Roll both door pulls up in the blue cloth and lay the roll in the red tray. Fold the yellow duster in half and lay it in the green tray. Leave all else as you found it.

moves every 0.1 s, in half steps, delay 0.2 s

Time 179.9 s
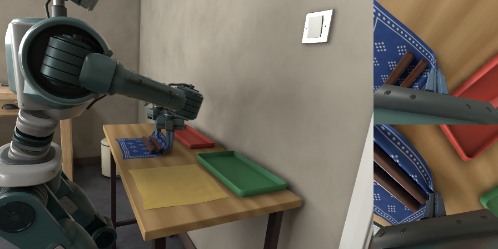C515 R488589500501600500600499496002e502530426 L471590543500600500571500570002e403516568

R481494492499466502500 L480494492499532502500
R480498492500466500500 L480496492499534502500
R477500493498466499500 L478500491500534500500
R478500491498468499500e502490501 L478500491500534500500
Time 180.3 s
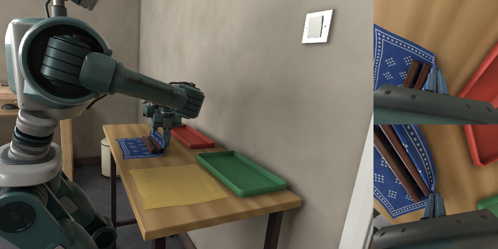C515 R484587498500600500598500522002e503529425 L467588541499600500587501550002e400515568

R476500491500468500500 L478502491500534500500
R478502491499466502500 L478502491500532500500
R478504491499466502500 L478502491499532502500
R475504492500466500500 L477504493499534502500
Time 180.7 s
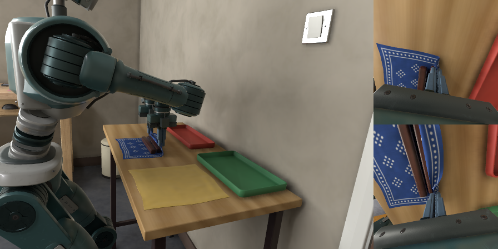C515 R479587496500600500589500546002e503528425 L462588539500600501597500526002e396514569

R478504491500468500500 L477504493500532500500
R480502492500470500500 L480502492500530500500
R485502493500476500500 L485502493500524500500
R489502496498484499500 L489502496500516500500
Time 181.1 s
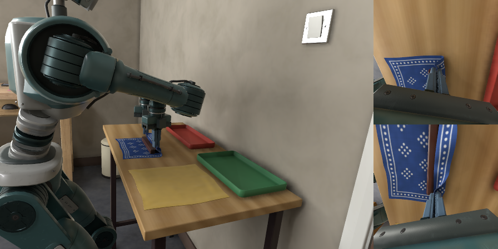C515 R474588494500600500575500566002e503528425 L457589537500600501600500502002e392514569

R494502498498490499500 L494502498500508500500
R498500499 L498500499500504500500
hold
hold
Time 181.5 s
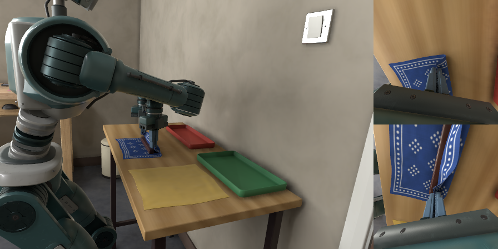C515 R472588493501600499569500573002e503528426 L456589537500600501600500493002e391514569

R500500500502500501512 L502500501500500500512
hold
L500500500
hold
hold
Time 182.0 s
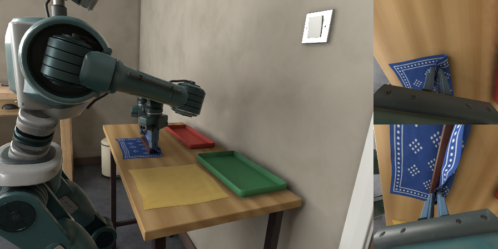C515 R472588493501600500569499573014e503528425 L456589537500600501600500493014e391514569

hold
hold
hold
hold
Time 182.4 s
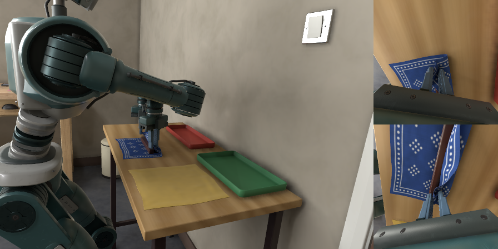C515 R472588493501600500569499573014e503528425 L456589537500600501600500493014e391514569

hold
hold
hold
hold
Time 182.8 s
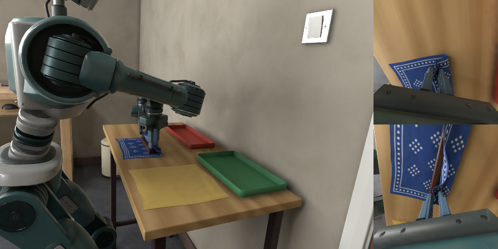C515 R472588493501600500569499573014e503528425 L456589537500600501600500493014e391514569

hold
hold
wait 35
R500500500500500500505 L500500500500500500505
R492500498500498500500 L492500498500502500500
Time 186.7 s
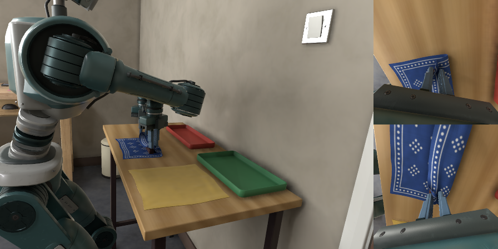C515 R472588493501600500569499573014e503528425 L456589537500600501600500493014e391514569

R483502493498494499514 L483502495500508500513
R467504484498484499500 L465504491500516500500
R449506474500476500515 L446506486500522500515
R438510464500472500500 L430510483498528501500
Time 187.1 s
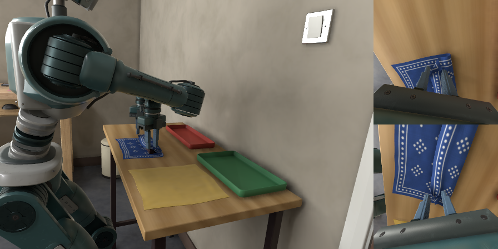C515 R469589492501600500564500577032e503528426 L452589536500600501599500487032e387514568

R433514459499468502500 L423514485498532501500
R438516462499472502500e494506506 L428516489500528500500
R447518469500478500500 L439518488500522500500
R463516478500486500500 L457516491500514500500
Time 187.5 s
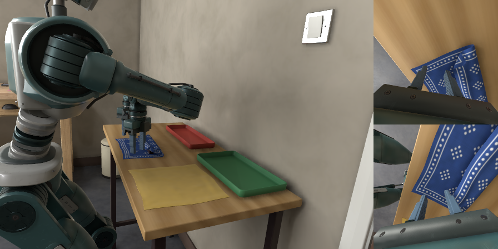C515 R455591483500600500546500589043e502530426 L436592532500600500594500466043e374512566

R479512487 L475512494
R491508495 L489508496499502502500
hold
hold
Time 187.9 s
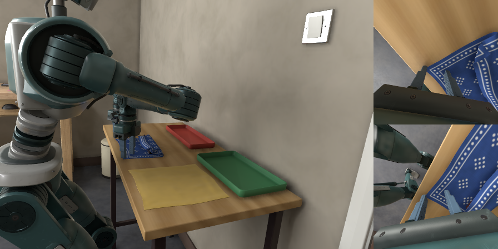C515 R449594480501600500540500591043e501532427 L430595531500600500591500459043e369511565

hold
R501502498 L500500500
R503504497 L498502499
R503508497 L498506501
R501510498500498500500 L499510502
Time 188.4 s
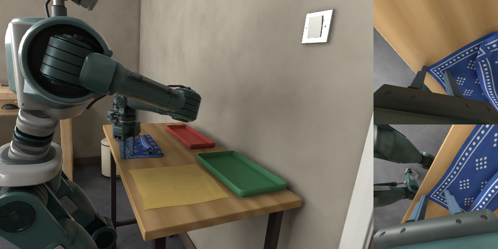C515 R449595480501600500541500591043e501532426 L429595531499600500591501459043e369511565

R500510500 L500510500
R500510500500500500496 L500510500500500500496
R501510502 L502508499
R505508506498500499496 L505506497501500502496
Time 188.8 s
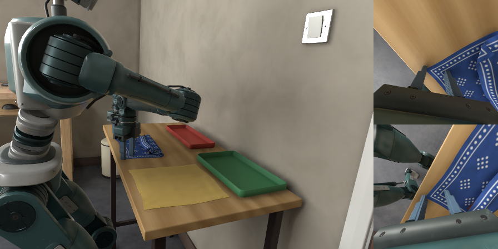C515 R449595480501600500540499592040e501532426 L430596531500600500591500459040e369511565

R505506510 L507506496
R507506511500500500496 L507506496499500502496
R507506511 L509506497
R507506511500500500496 L509506497500500500496
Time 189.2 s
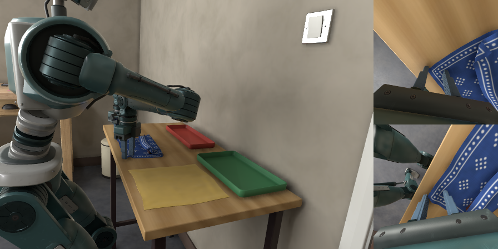C515 R450595481500600500540500592032e501532427 L431596530500600500591500459031e371512566

R507506512 L509506497
R507506512500500500496 L509506497499500502496
L509506497
R505504506501502498496 L505506497500500500496
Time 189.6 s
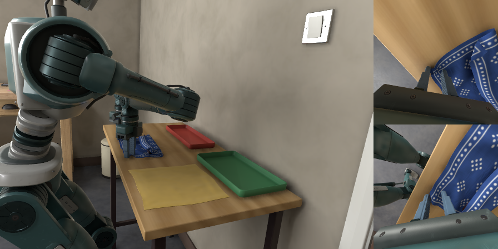C515 R451595483500600500540500592024e500532428 L433596529500600500591500459023e374513566

R503506505 L502504499
R503506505500500500496 L502504499499498502496
L502506499
R502506501500500500496 L500506500500500500496
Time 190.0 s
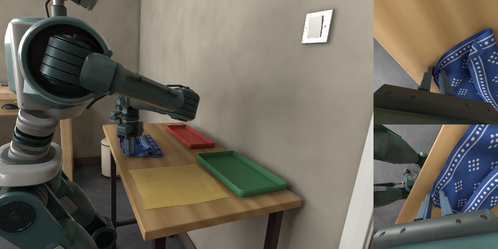C515 R451595484500600500540500592016e500532428 L434596529500600500591500460014e375513567

R502506501
R502506501500500500497 L498506501499500502497
hold
R502506501498500499497 L499506502502500501497
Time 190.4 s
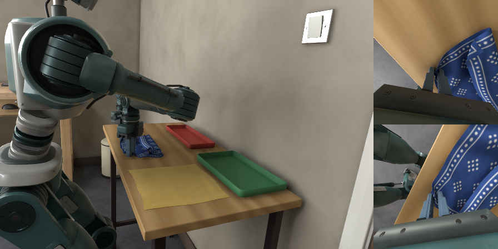C515 R451595484500600500540500592009e500532428 L434596529500600500591500459007e375513567

hold
R500506500500500500497
hold
hold
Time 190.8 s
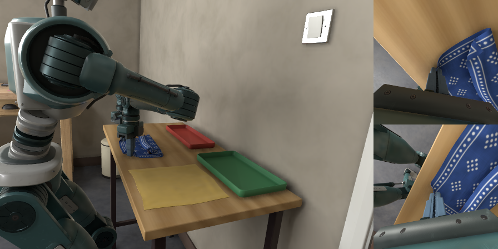C515 R452595485500600500540500592002e500532428 L434596529500600501591500459002e375513567

R500506500498500499506
R502504501498502499500 L500504500499498502500
R504498501500506500500 L502498501499494502500
R506492502500512500500 L505490504500488500500
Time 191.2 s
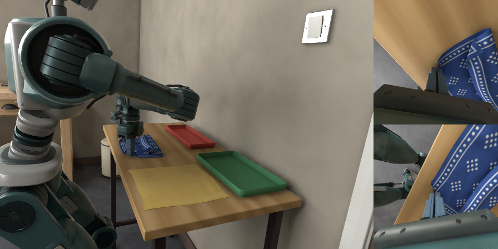C515 R452595485500600500540500591002e500532428 L434596529500600501592501460002e376513567

R510478503500522500500 L509478505500478500500
R513470504500530500500 L513468504500472500500
R517468507500532500500 L517466505500468500500
R520470508500532500500 L520468508500466500500
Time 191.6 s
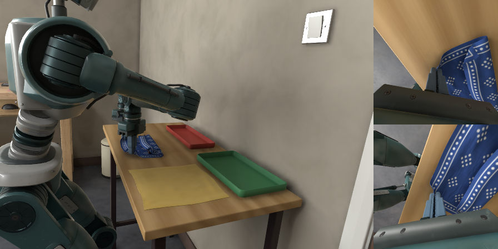C515 R454591485500600500554500584002e501531427 L436591530499600500597501474002e375513567

R524472509500534500500 L524472509500466500500
R524476509500534500500 L526476510501468498500
R526478510500534500500 L528478511501468498500
R528480511500534500500 L530480511500466500500
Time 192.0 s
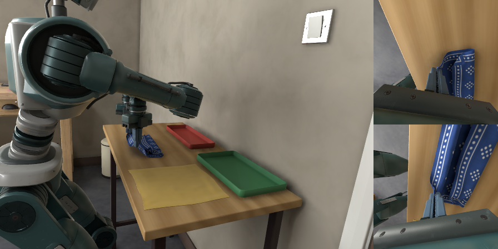C515 R458585487500600500573500568002e502529426 L441585532500600500600500499002e377512567

R532486512500534500500 L532484512500466500500
R532490512500534500500 L534488512500468500500
R532492512501534498500 L535492515500466500500
R534496512501532498500 L535496515502466501500
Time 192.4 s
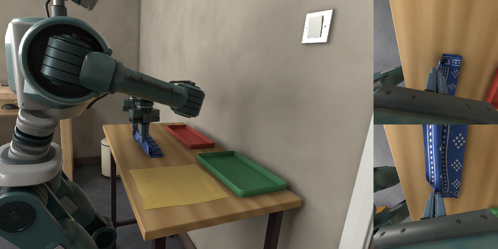C515 R465581490500600500589500546002e503528425 L448581534500600500597500524002e382512568

R534502512500532500500 L533504514502466501500
R532510512500534500500 L531510514501466498500
R529516509500534500500e501502498 L529518513501468498500
R527520508501532498500 L526522510500468500500
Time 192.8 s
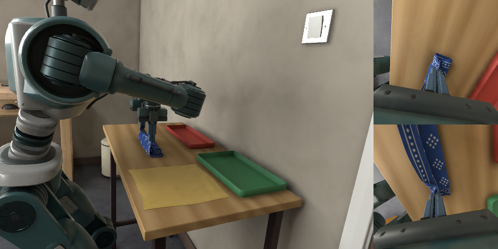C515 R472581493500600500597500522002e503529425 L456582537500600500587500549002e388514568

R522524509501530498500 L522526509500468500500e525506499
R517524507500528500500 L519524508500472500500e521500500
R511518504500520500500 L513518506501480498500e511506499
R508512502500512500500 L507512504502488501500e506506500
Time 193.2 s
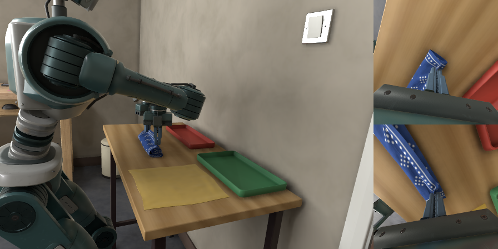C515 R477586495500600499600500499002e503531424 L461587539499600500573500568002e394515569

R504506501500506500500 L504506501502494501500
hold
hold
hold
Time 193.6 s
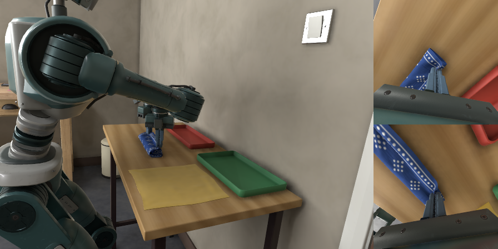C515 R478588495500600499600500493002e503531424 L462588539499600501569500572002e395516568

L499500502
hold
hold
R500500500500500500512 L500500500500500500512
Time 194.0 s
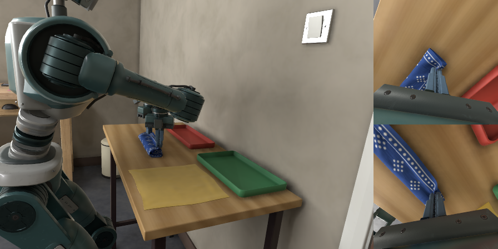C515 R478588495500600499600500493002e503531424 L462588540500600501569500572002e395516568

hold
hold
hold
R500500500500500500503 L500500500500500500503
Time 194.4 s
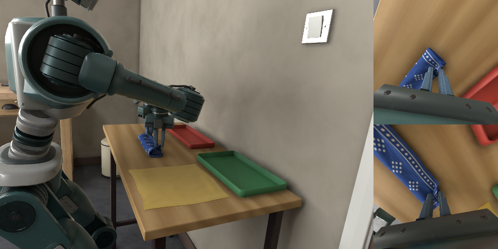C515 R478588495500600499600500493014e503531424 L462588540499600501569500572014e395516568

R506500502 L505502504
R516502503500500500512 L514502508500500500512
R525498506500496500500 L522498511498504499500
R531492509500490500507 L530492511500510500516
